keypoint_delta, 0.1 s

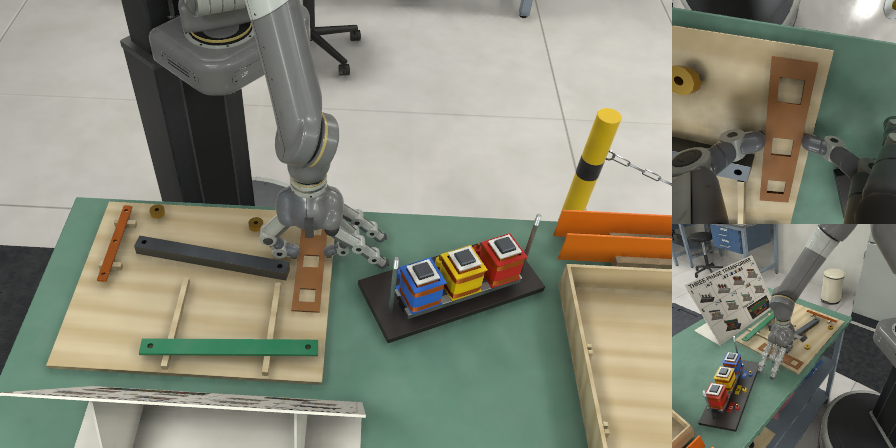R -35 981 798, 1 100 0, 100 -1 2, 43, tips 0 -35 158, 30 124 157, 0 32 160, -30 125 157. Base. Camera 1795, 1 75 66, 100 -1 0

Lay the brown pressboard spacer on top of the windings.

R501502501506499499494499499t500500501i500501500m500494500r500500500 B500500500
